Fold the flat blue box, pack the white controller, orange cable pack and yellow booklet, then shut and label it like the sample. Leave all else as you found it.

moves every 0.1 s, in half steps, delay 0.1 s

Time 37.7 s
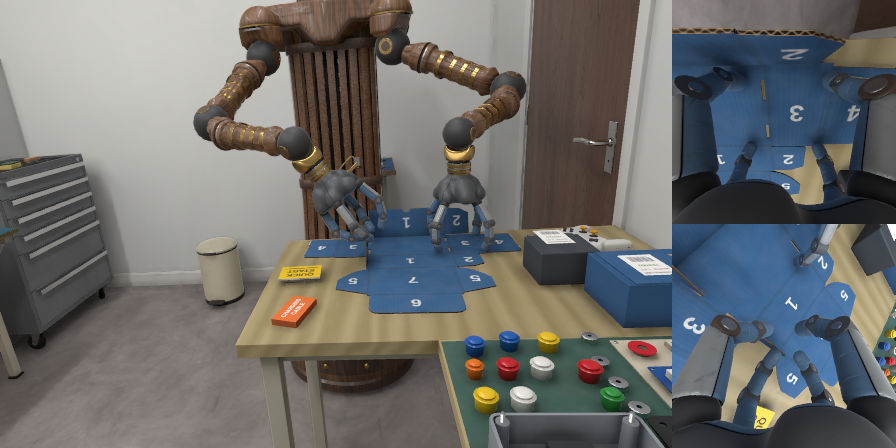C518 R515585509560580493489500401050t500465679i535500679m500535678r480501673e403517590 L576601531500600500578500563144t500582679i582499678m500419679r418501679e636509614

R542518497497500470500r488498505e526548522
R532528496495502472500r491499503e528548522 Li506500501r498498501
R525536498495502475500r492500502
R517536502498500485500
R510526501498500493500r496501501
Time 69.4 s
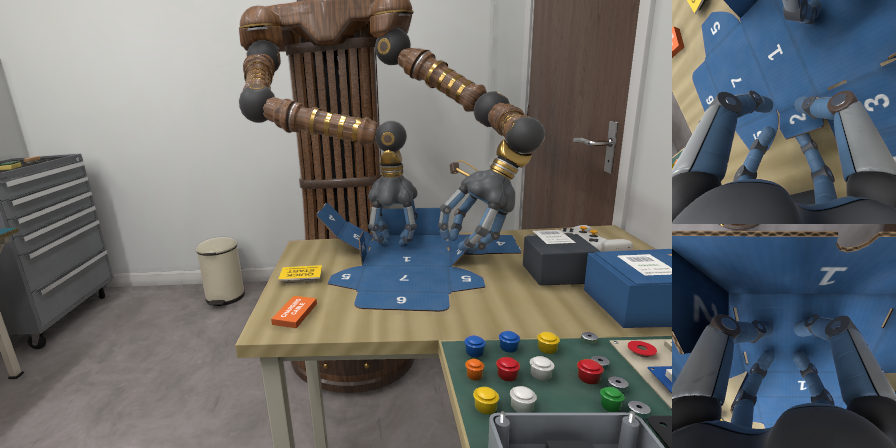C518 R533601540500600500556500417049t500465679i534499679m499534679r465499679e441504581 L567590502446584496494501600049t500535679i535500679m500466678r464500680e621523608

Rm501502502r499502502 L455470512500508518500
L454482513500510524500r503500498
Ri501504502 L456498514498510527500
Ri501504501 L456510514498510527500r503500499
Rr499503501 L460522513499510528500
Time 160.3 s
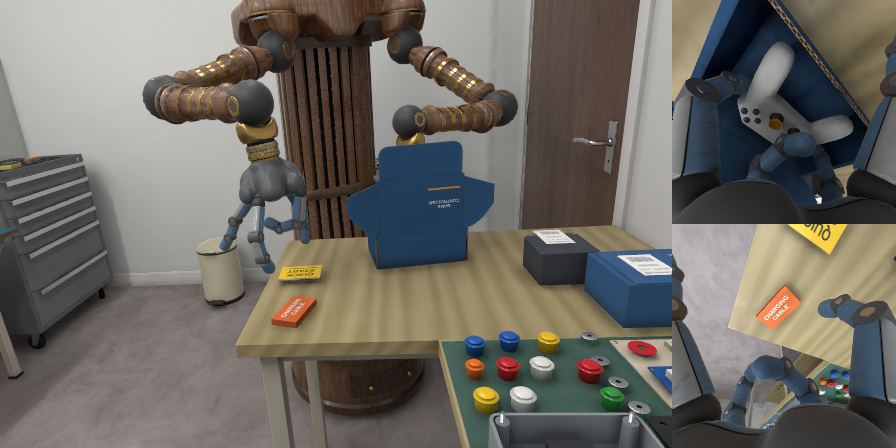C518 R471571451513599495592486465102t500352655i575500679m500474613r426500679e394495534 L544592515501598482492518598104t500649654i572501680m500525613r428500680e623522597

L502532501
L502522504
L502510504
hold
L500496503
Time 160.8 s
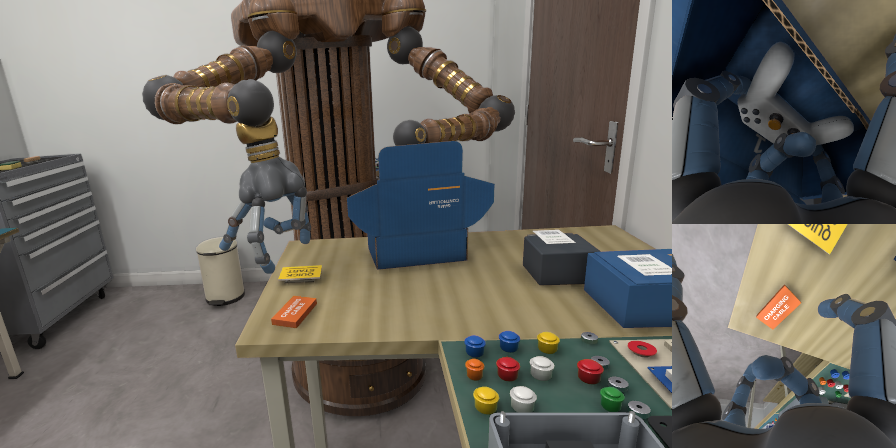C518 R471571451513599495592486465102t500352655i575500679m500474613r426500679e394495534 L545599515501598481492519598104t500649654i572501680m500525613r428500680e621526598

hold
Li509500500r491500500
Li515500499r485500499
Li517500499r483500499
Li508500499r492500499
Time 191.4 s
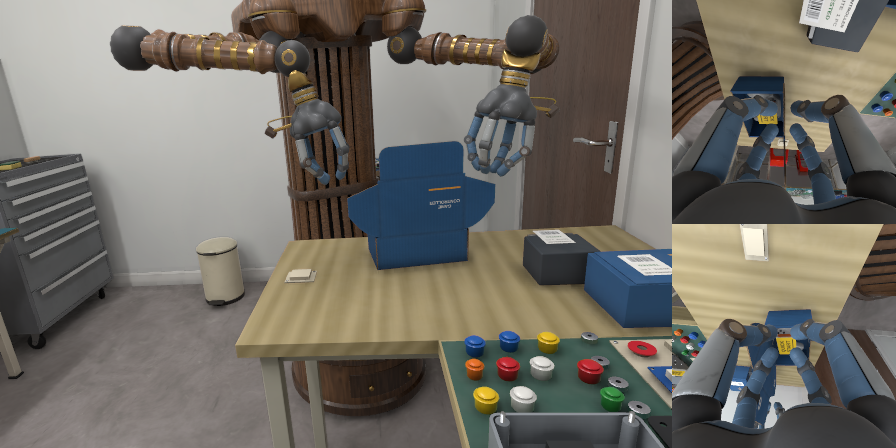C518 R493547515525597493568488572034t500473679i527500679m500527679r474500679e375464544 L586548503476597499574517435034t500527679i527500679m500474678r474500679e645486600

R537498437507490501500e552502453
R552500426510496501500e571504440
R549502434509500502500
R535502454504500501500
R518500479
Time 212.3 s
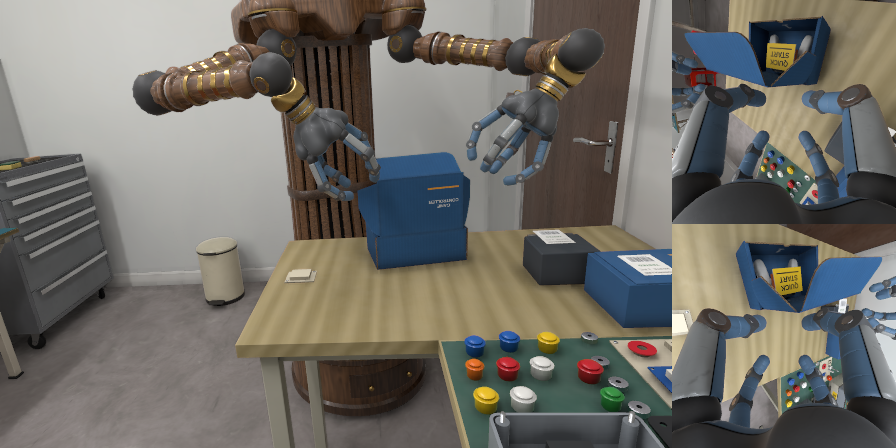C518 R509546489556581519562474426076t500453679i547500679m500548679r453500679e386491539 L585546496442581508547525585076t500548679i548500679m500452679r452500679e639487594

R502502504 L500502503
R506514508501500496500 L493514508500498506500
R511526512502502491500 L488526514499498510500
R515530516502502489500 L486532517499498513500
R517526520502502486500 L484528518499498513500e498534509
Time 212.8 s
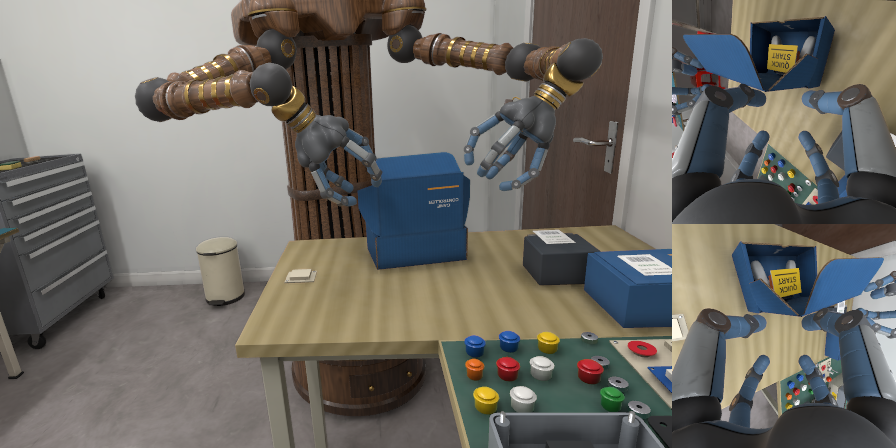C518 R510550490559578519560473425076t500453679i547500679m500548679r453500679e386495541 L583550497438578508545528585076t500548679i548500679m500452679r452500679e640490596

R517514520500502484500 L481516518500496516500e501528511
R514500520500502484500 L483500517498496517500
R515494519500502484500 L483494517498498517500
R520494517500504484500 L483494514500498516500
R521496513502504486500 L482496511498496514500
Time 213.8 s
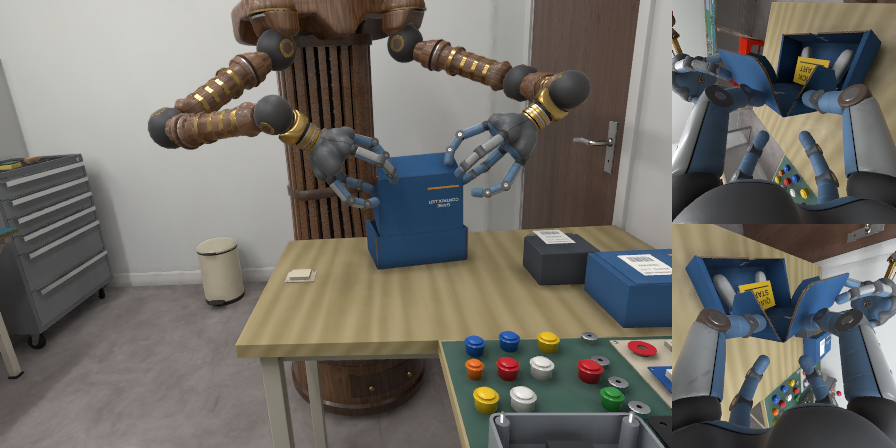C518 R522552498577561519549461422076t500452679i547500679m500548679r453500679e385514550 L571552503421561503534539586076t500548679i548500679m500452679r452500679e642505604

hold
L500498503
R502498504498500499500 L500500506499500502500
R500502516493500499500 L500504516494500500500
R499508528487500499500 L499508528487498499500t500499500
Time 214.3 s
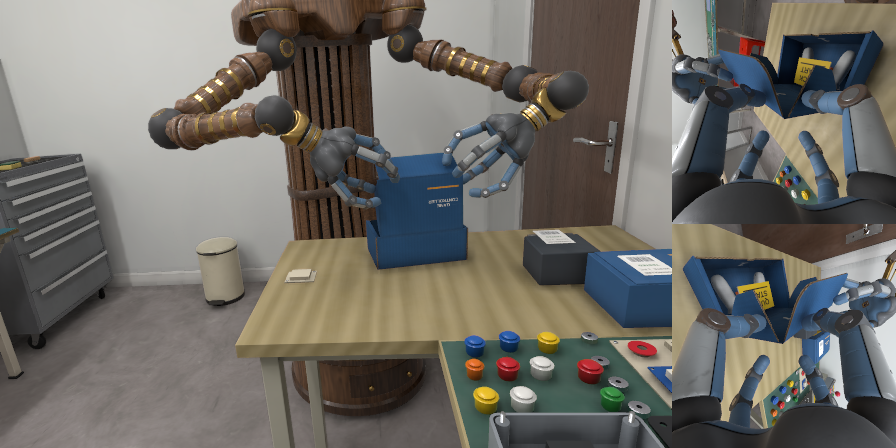C518 R522552498578561518549460422076t500452679i547500679m500548679r453500679e385515551 L570552503421561503534540585076t500548679i548500679m500452679r452500679e642506605

R500510537486500498500 L498510538484498500500e526524544
R500512540486500498500 L497512540484500500500
R500512537484500500500 L498514538484500500500
R498514536484500500500e482510527 L498514536484500500500i498501500
R498514536484500500500e483510528 L498514536484500500500
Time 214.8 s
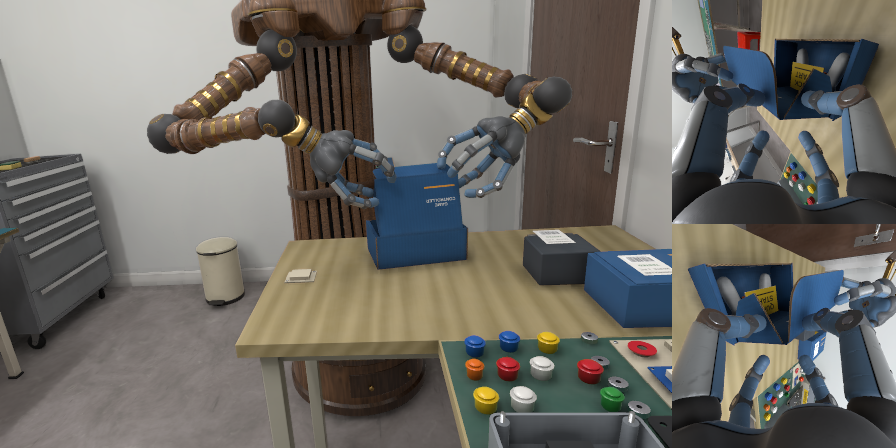C518 R521555507578562509549449429076t500452679i548500679m500548679r453500679e380519559 L569555512421562493533551579075t500547679i549499679m500452679r452500679e648512617

R497512537484500500500e484512531 L498512538484500500500i498502499
R498512538483500498500e485514532 L498512538486500498500i497502499
R498514536484500497500 L497514537484500497500
R499518528486500498500 L498518530483500498500t500501500
R500522521484500500500 L499524523484500500500i499502500
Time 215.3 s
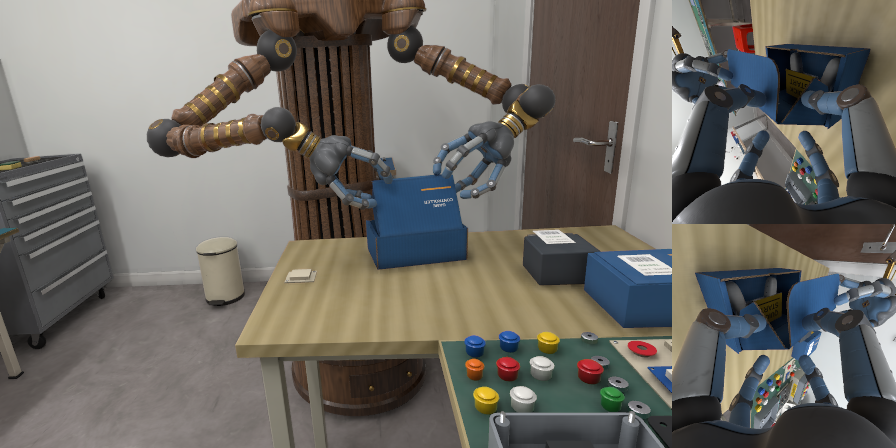C518 R520559516580561500547438438076t500452679i548500679m500548679r453500679e375522569 L569559521423561484534562571075t500547679i547499679m500452679r452500679e652520632

R500528518484500500500t500499500 L500528516484500500500e496526531
R500530516484500500500 L499532513486500498500
R499530513484500500500 L498532514486500498500
R499530513486500498500 L498532514483500498500
R498530514486500498500t500501500 L499530513483500498500
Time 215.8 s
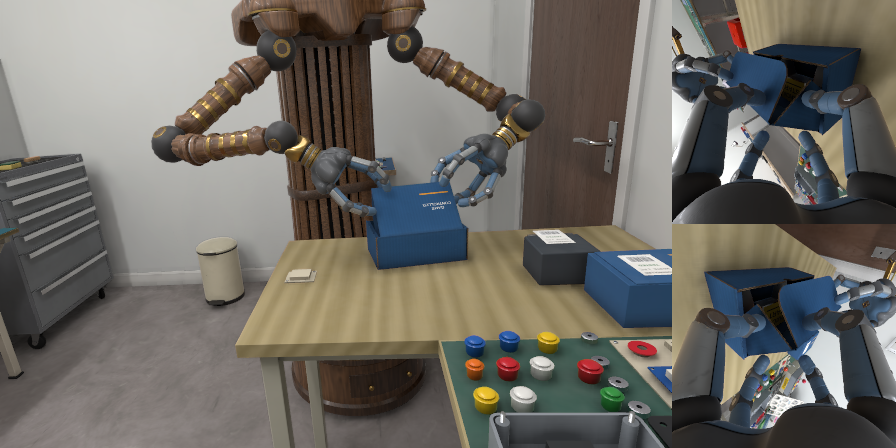C518 R520567520580559491547428448077t500451679i548500679m500548679r453500679e373528578 L568567525423559475535571561076t500548679i549500679m500452679r452500679e651528642

R495522514487500499500 L504522514486500498500
R487500512492500503500 L512500516493500496500
R475476510498500509500i498500500 L522476514499498492500i496501499e522474508
R470460503499500520500 L529458509501498480500e539442489
R469450496498500530500 L533450502504500471500e545420470
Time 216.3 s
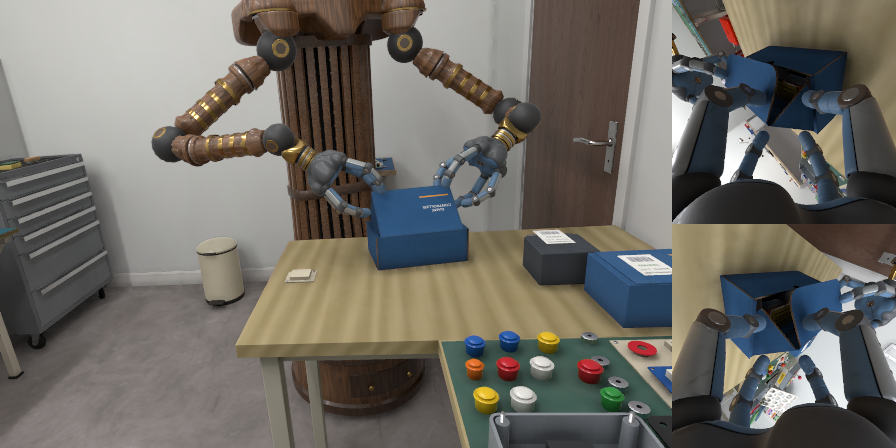C518 R516567523578561486550427454076t500452679i548500679m500548679r452500679e370529584 L572568528427561470539574555076t500548679i548500679m500452679r452500679e651531650

R468446491498500536500 L534446498506500466500i498500500
R468444491498500536500 L534444498505500464500
R474452493499500531500 L528452498504500469500i501500500
R481464497499500523500 L520464499504500477500i502499500
R490480499499500513500 L510480501502502489500
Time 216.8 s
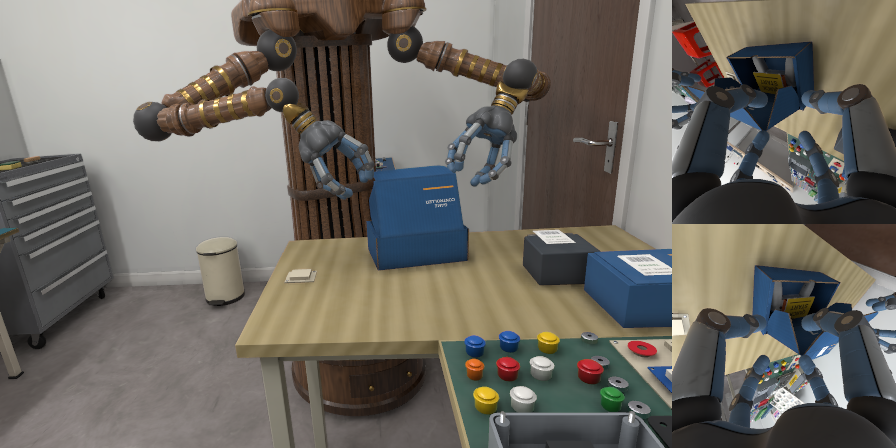C518 R507555520556581485569444455076t500452679i547500679m500548679r452500679e369510566 L581555527449582473559556558076t500548679i546501678m500452679r452500679e662508641

hold
hold
hold
R500498503
R500498500
R499498489506500505500
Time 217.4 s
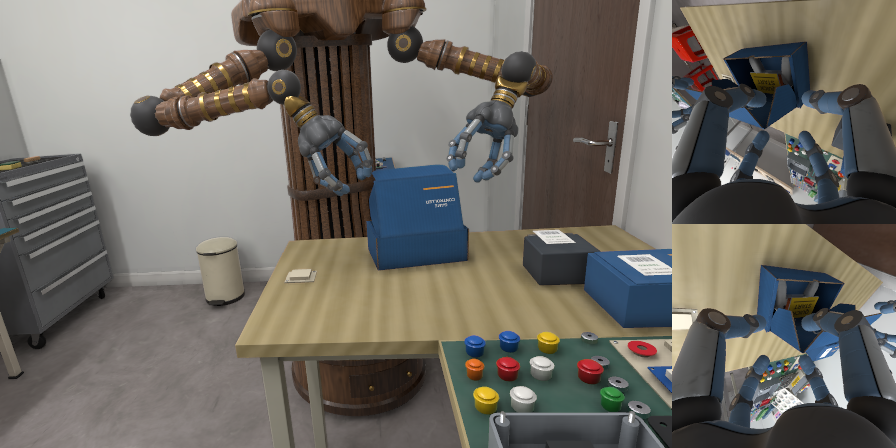C518 R506554520553583484571446455076t500452679i547500679m500548679r452500679e370506563 L582554527451583474561554558076t500548679i547500679m500452679r452500679e663504639

R500498476512502513500
R499498459518502519500
R497498449523502523500
R498496445524502524500e558438415
R498494445526502525500
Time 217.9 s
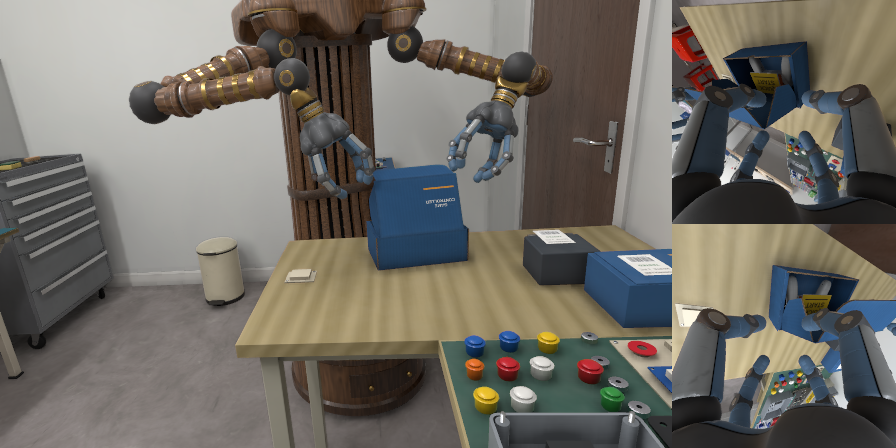C518 R505554510539592498578466447076t500452679i547500679m500548679r452500679e377497549 L582554527451583474561554558076t500548679i547500679m500452679r452500679e663504639

R496494446524502527500
R496496446524502527500
R498498445523502525500
R498498445523504525500 L500494503500498500500
R498498445524504527500e594468444 L492476503504496495500e501474480
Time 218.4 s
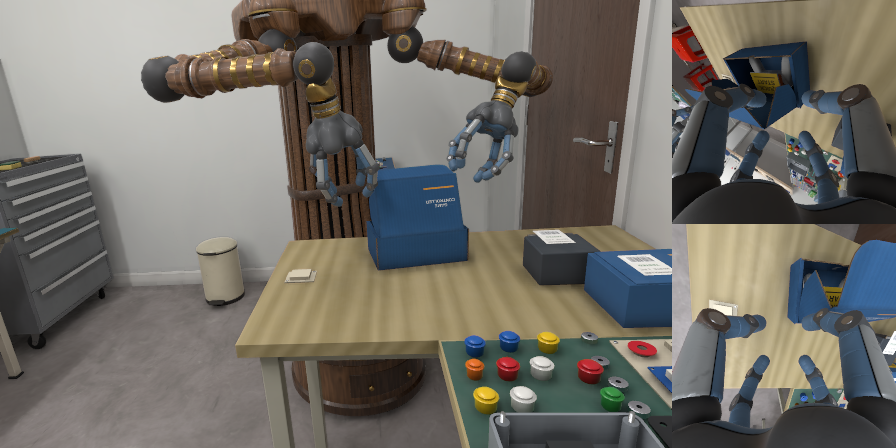C518 R503553495516597521581499441076t500452679i547500679m500548679r452500679e396484530 L582554527451583474561554558076t500548679i547500679m500452679r452500679e663504639

R499498446523502525500e600472449 L485454502509492492500e503450463
R505504451520502523500e599484456 L472432499515488492500e498434445
R516514463517502517500e600498465 L459426499517488493500e490430430
R540530479511500512500e596510472 L436448494511492494500
R563546491 L417480491505496497500
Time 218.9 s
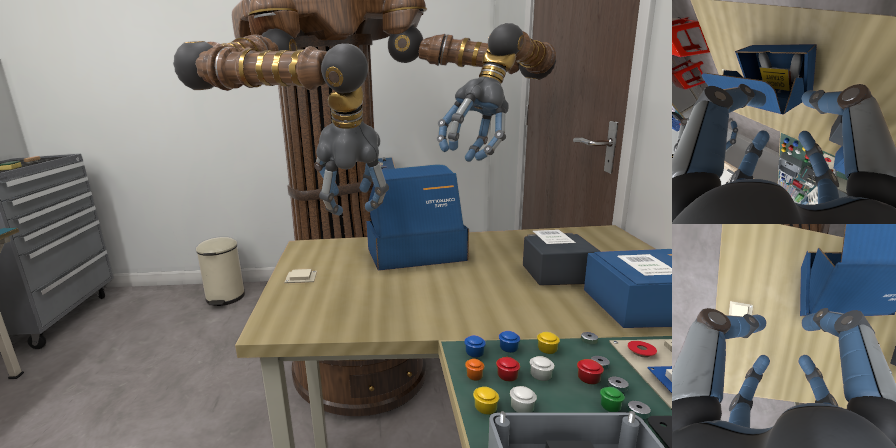C518 R505555482498591540577527442076t500452679i547500679m500548679r452500679e422479518 L575539527459589479558543569076t500548679i547500679m500452679r452500679e663491629

R578556502 L406498489
R584560504 L399502488e456500429
R584560504497500500500 L396504489e453502432
R583558506 L401504488e450504435
R574556506 L419504493e457502446
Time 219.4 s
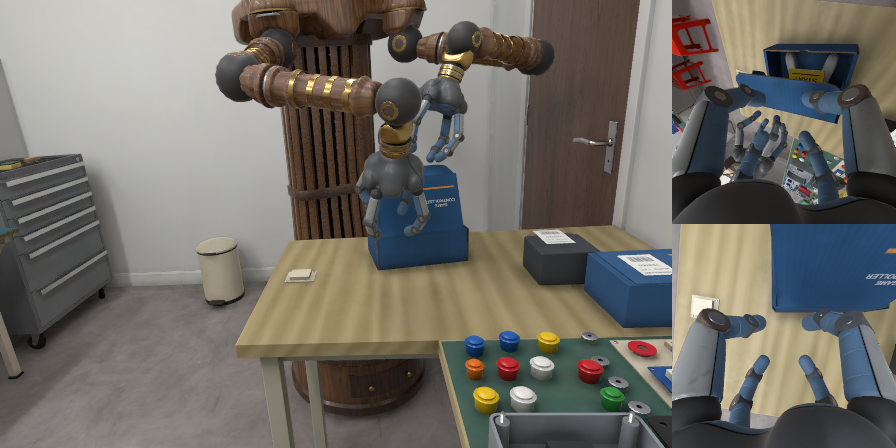C518 R527571482496591542577530443076t500452679i547500679m500548679r452500679e445487515 L548539523460589481558541571076t500548679i547500679m500452679r452500679e653487610

R563556510 L441502494
R549554511 L470500498
R538552514e553524509
R529546512
R525538511 L500498503
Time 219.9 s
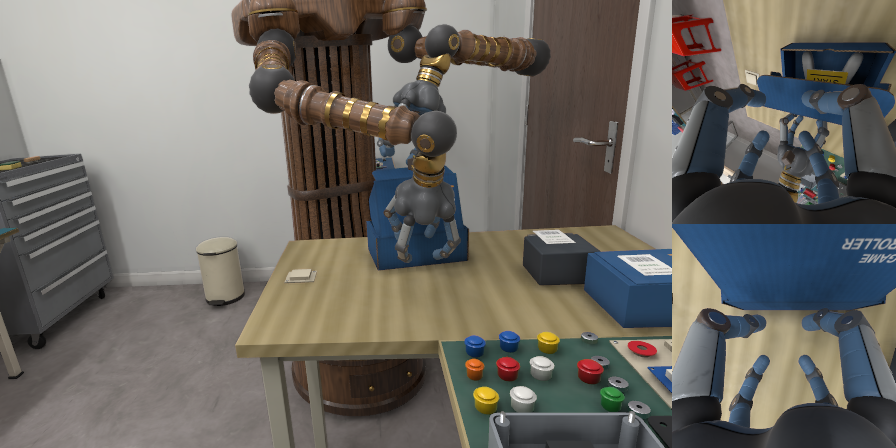C518 R542586484496591541577530443076t500452679i547500679m500548679r452500679e463494517 L537540521460589481558541571076t500548679i547500679m500452679r452500679e646487601

R512522508
R503506503
hold
hold
hold
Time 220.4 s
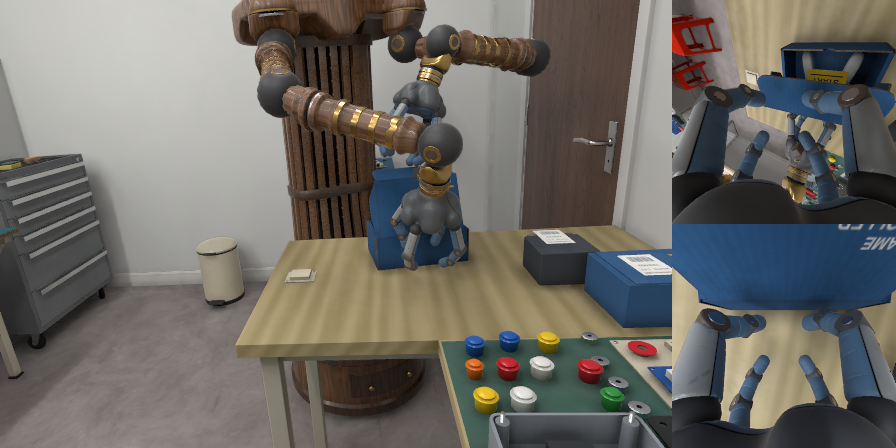C518 R544591485496591541577529443076t500452679i547500679m500548679r452500679e467497518 L537540521459589480558542570076t500548679i547500679m500452679r452500679e646487601

hold
R498498509 L499516504
R498498514 L498534506
R498498517 L496540510497500500500
R498496517 L498540517496500499500
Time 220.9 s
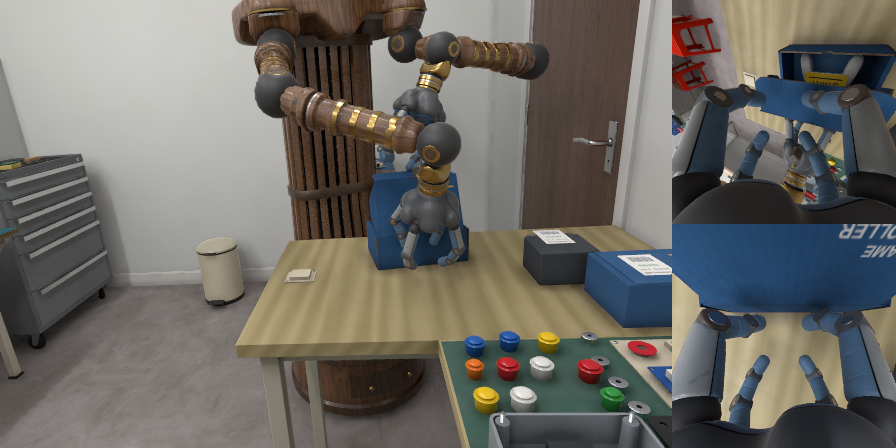C518 R544591486496591540577529443076t500452679i547500679m500548679r452500679e465498518 L537545521459589480558542570076t500548679i547500679m500452679r452500679e645490602

L499542523493500499500e507528519
R498498506 L499542520492500501500e508526521
L500542516490500499500
L499542510486500498500
L499538507483500498500
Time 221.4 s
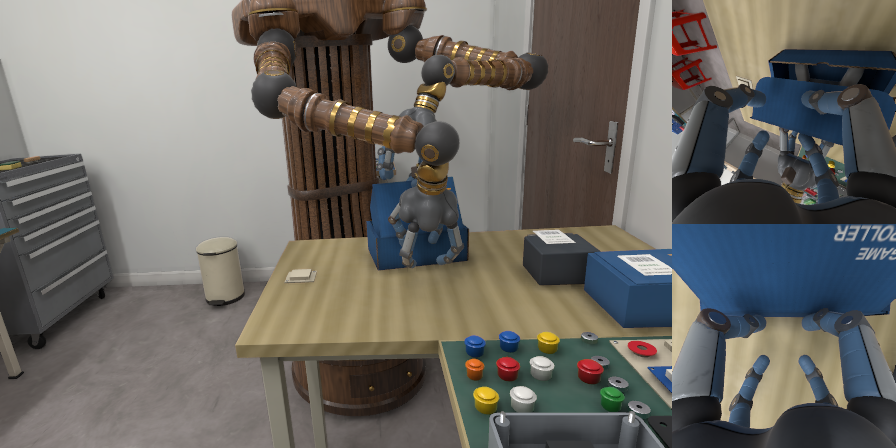C518 R544591488496591541577529443076t500452679i547500679m500548679r452500679e463498518 L537556525460588473558547567075t500547679i547500679m500452679r452499679e647497607

L498534509484500500500
L499528510484500500500
L499522507483500498500
L499522507483500498500
L499522510483500498500e506528527
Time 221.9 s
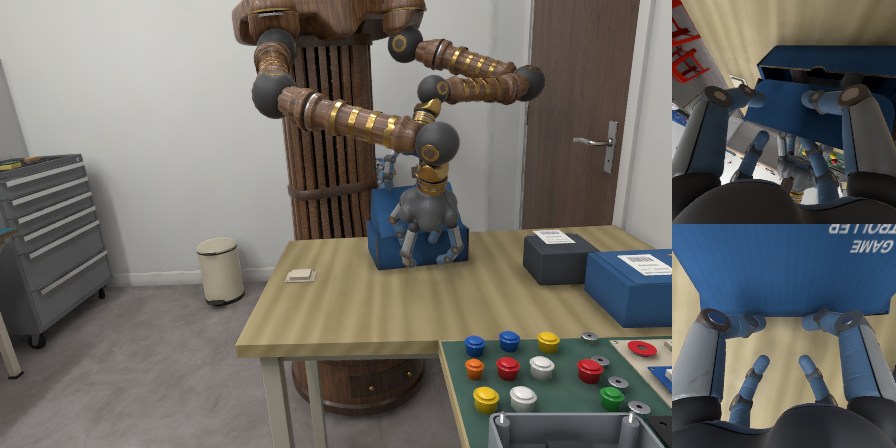C518 R544590488496591541577529443076t500452679i547500679m500548679r452500679e464498518 L537564527462583460559555559075t500547679i547500679m500452679r452500679e649506614

L498522514483500498500e505530528
L498522514484500500500e504534532
L497522519484500500500e502534534
L497522524487500499500r501502500e501534535
L496518529493500499500t500501501
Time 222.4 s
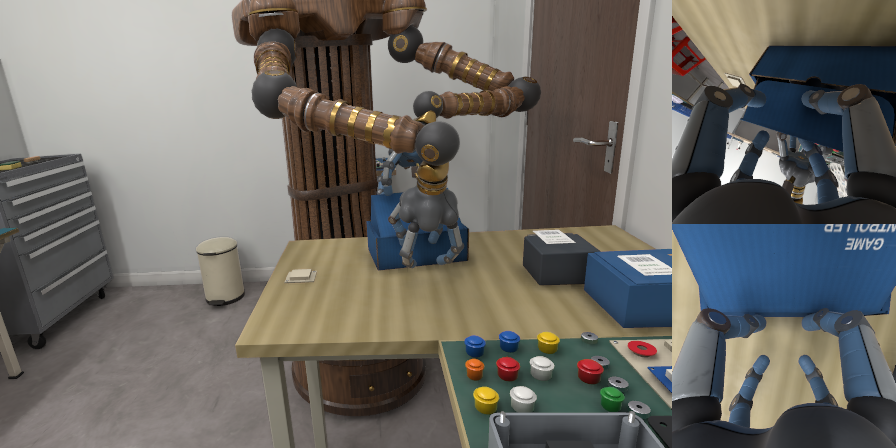C518 R544591488496591541577529443076t500452679i547500679m500548679r452500679e464498518 L536570530463577448560563550076t500548679i547500679m500452679r450498679e650514622

L496516529496500499500
L496520523494500500500r504504499
L497524516492500501500t500499500r505505499
L498518509t500499499
Lr506505498
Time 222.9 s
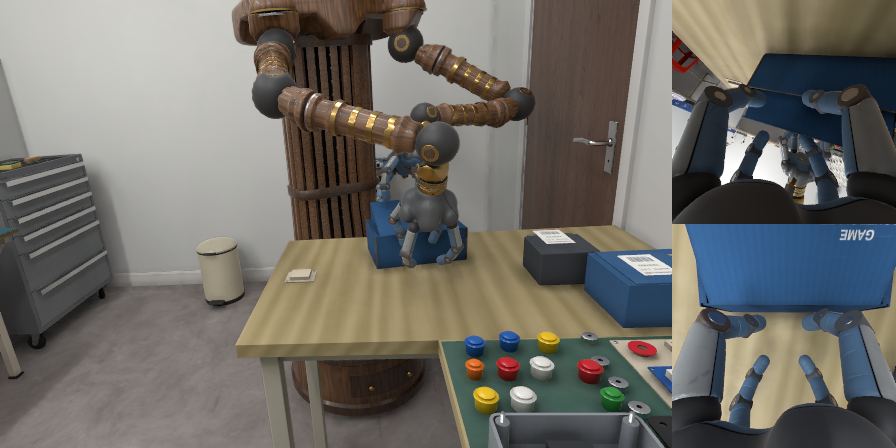C518 R544591488496591541577529443076t500452679i547500679m500548679r452500679e464498518 L536575535463573443560566545076t500548680i547500679m500452679r450498680e650522631

Lr506505498
hold
hold
L500500503r506505499
L500502506504500501500
L499504510510500501500
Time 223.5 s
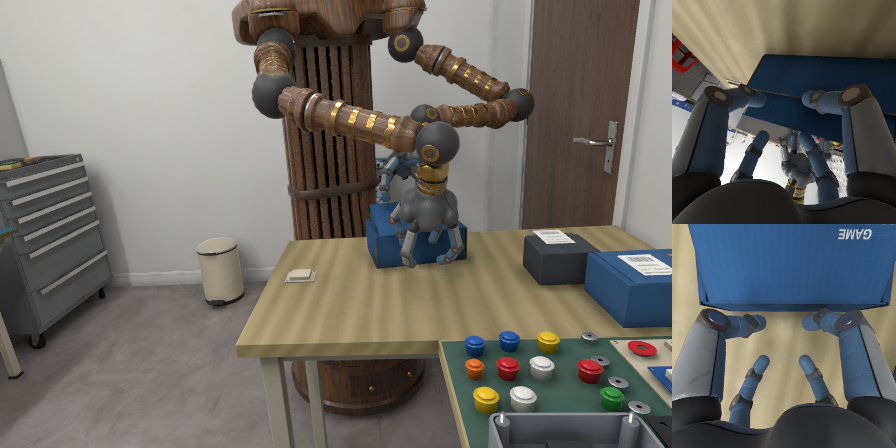C518 R544591488496591541577529443076t500452679i547500679m500548679r452500679e464498518 L536576535463573443560566545076t500548679i547500679m500452679r451500679e649523631

L499504513513500501500
L499506513514500502500
L497506513514500502500r503503499
L497506513516500500500r502502499
L498506511514500502500
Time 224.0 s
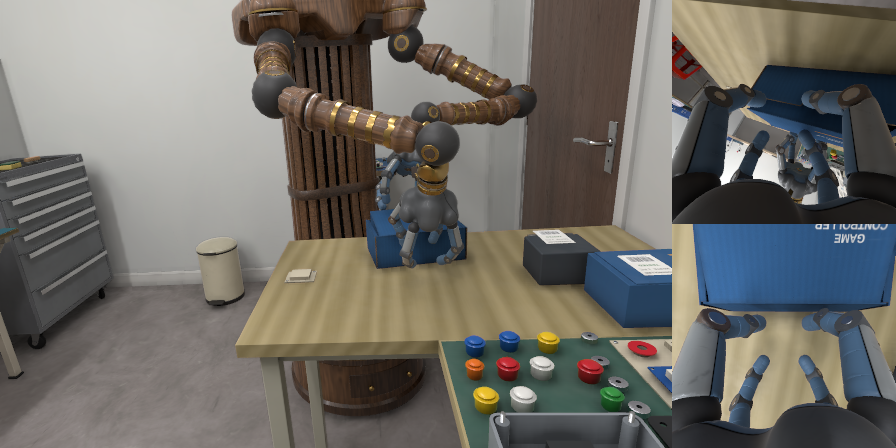C518 R544591488496591541577529443076t500452679i547500679m500548679r452500679e464498518 L536577538462578451559561552076t500548679i547500679m500452679r455502678e650520628

L498508506511500502500r501501500
L499508502510500501500r500501500
L499508502508500499500r499501500
L499510502507500501500r499501500
L499510502507500501500r498500501
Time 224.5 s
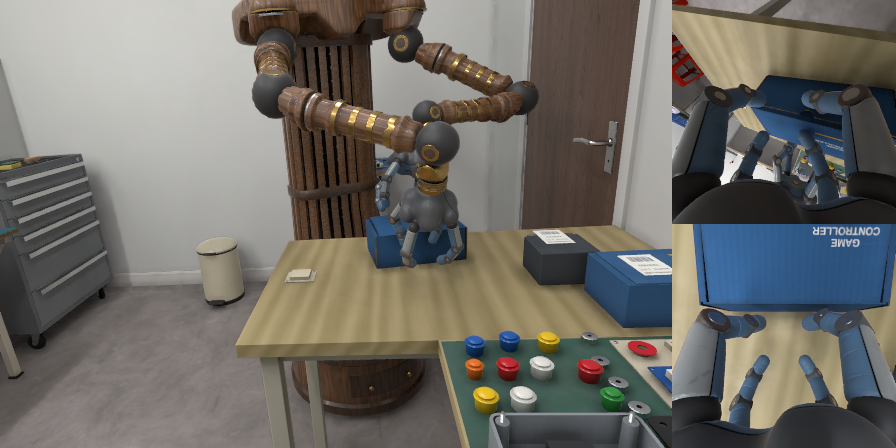C518 R544591488496591541577529443076t500452679i547500679m500548679r452500679e464498518 L535580539462583459559556558076t500548679i547500679m500452679r455501678e650517625

L500510500507500501500e499488486
L500510500507500501500r498500501
L499508502507500501500
Lr496501502
Lr496502502
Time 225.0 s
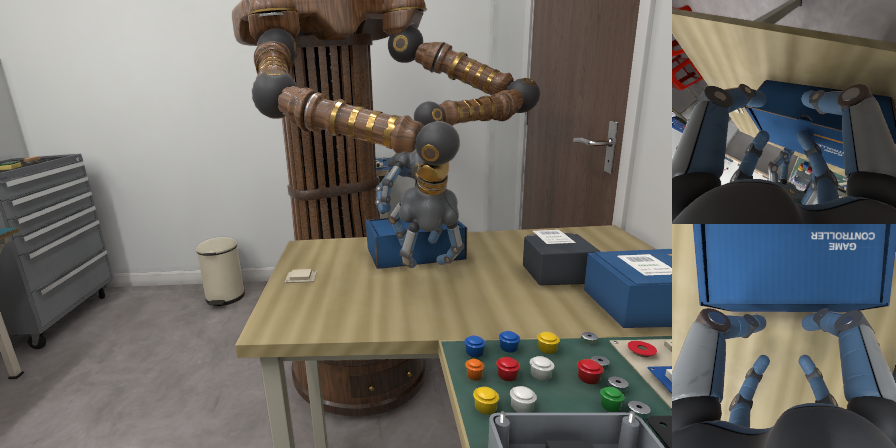C518 R544590488496591541577529443076t500452679i547500679m500548679r452500679e464498518 L536582539461585464558553562076t500548679i547500679m500452679r455499677e649515622

Lr495503502
hold
L496494507t500495500i495500500m500506500r502502502
L495472517t500489500i490500500m500512499r508502501
R495486496 L500450524t500488500i489500500m500513499r512501500
R491462489 L510440525501500498500t500488500i488500500m500512500r513500500
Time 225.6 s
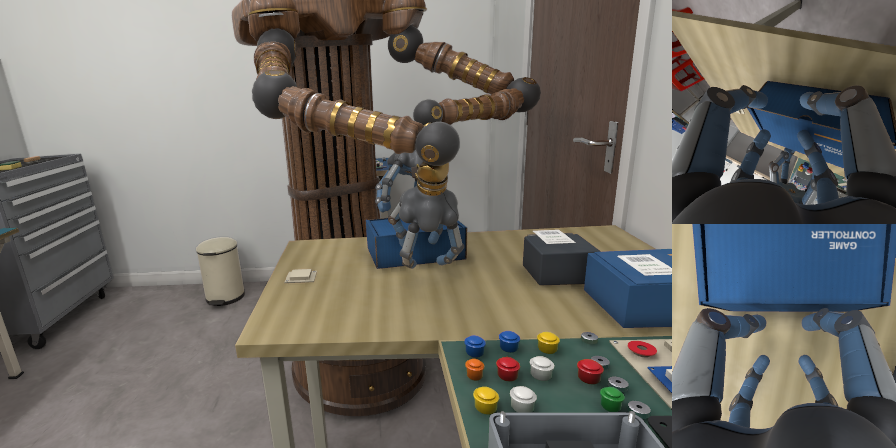C518 R544591488496591541577529443076t500452679i547500679m500548679r452500679e464498518 L535579541461585465559552562065t500542679i543500679m500458679r457500679e650514622

R486436480 L535448512502498491500t500498499i496500499m500504499r504500499
R481416473497500500500e492454488 L565466490502494483500t500489495i483500493m500516493r516500493e524442494
R479416482490500499500e472448486 L587480473501492480500t500497500i496500500m500503500r503500500e525438495
R482432503480498499500e445454489 L596486467503492479500t500495499i493500498m500507498r508500498
R483450525473496498500e434462493 L596486467501492477500t500488494i483500491m500517491r518500491
